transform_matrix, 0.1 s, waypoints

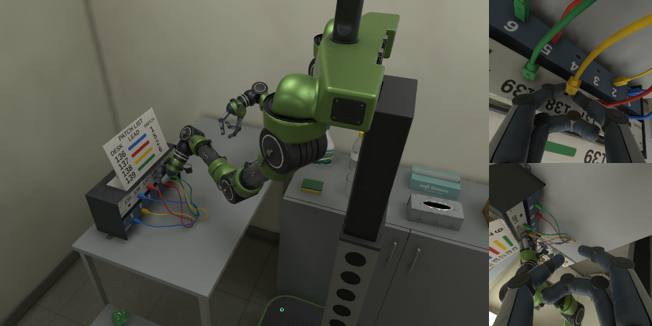R 511 -310 1133, 11 70 -71, -76 -40 -51, 0, tips 0 -18 145, 12 20 147, -12 -21 97. L 690 -21 1046, 70 13 -70, -41 87 -26, 0, tips 0 10 144, 12 -13 146, -12 22 97. Base. Camera -89 918 1998, 31 -74 -60, -92 -39 0
right matrix: 0.637 -0.764 0.106 0.511 -0.595 -0.400 0.697 -0.310 -0.490 -0.507 -0.709 1.133; gripper: 0.000; thumb: 0.000 -0.018 0.145; index: 0.012 0.020 0.147; middle: -0.012 -0.021 0.097
left matrix: -0.578 -0.415 0.703 0.690 -0.472 0.872 0.126 -0.021 -0.665 -0.259 -0.700 1.046; gripper: 0.000; thumb: 0.000 0.010 0.144; index: 0.012 -0.013 0.146; middle: -0.012 0.022 0.097
base: 0.000 0.000 0.000

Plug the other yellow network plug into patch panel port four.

right matrix: 0.640 -0.761 0.110 0.510 -0.593 -0.398 0.700 -0.311 -0.489 -0.513 -0.706 1.133; gripper: 0.001; index: 0.012 0.020 0.146
left matrix: -0.576 -0.416 0.704 0.688 -0.473 0.872 0.128 -0.021 -0.667 -0.259 -0.699 1.047; thumb: 0.000 -0.001 0.139; index: 0.012 0.003 0.139; middle: -0.012 0.021 0.097
base: -0.001 0.000 0.000
